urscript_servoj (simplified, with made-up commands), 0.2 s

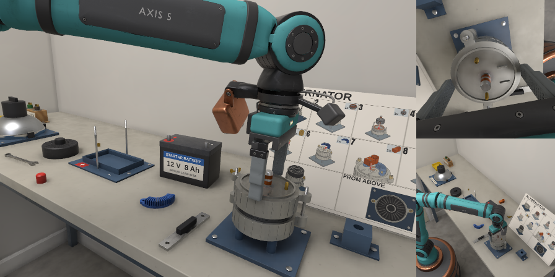R joints 36 6 91 1 84 -138, 597 -380 125, 0 1 -100, -98 -21 -1, 108. Base. Camera 214 -583 318, 71 65 -29, 69 -72 5
servoj([0.6203, 0.1005, 1.5812, 0.0101, 1.4594, -2.4080])
rq_move(4)
set_base([0.000, 0.000, 0.0000])

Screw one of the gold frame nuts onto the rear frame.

servoj([0.6208, 0.0987, 1.5441, 0.0103, 1.4978, -2.4085])
set_base([0.000, 0.000, -0.0001])
